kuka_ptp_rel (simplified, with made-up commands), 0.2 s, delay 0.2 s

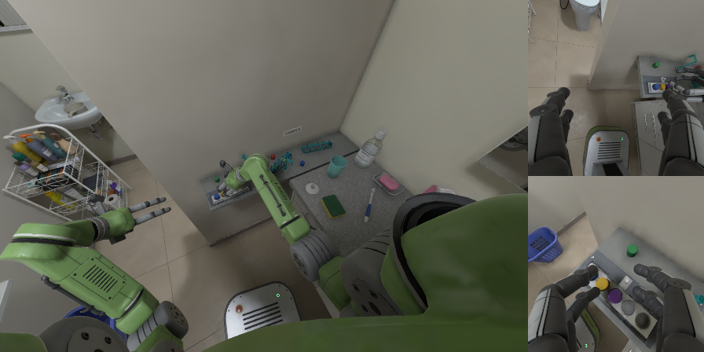R joints -14 -21 75 49 48 -85 75, 571 22 978, 40 49 -78, 79 -62 1, 50, tips 18 -33 147, 18 33 147, -18 33 147, -18 -33 147. L joints 34 -15 38 118 149 153 -156, 448 288 1077, 55 -25 -80, 8 -94 34, 126, tips 18 74 147, 18 -74 147, -18 -74 147, -18 74 147. Torso joints 781. Base. Head -16 53. Camera 104 -20 1620, 58 -17 -80, -28 -96 0

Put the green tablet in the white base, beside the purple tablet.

R: PTP_REL {A1 -3.48, A2 2.67, A3 -2.91, A4 -0.04, A5 -9.48, A6 5.49, A7 9.78}
L: PTP_REL {A1 0.02, A2 -0.56, A3 1.11, A4 -0.57, A5 0.06, A6 -0.06, A7 0.02}
SET_torso({t1 -1.3})
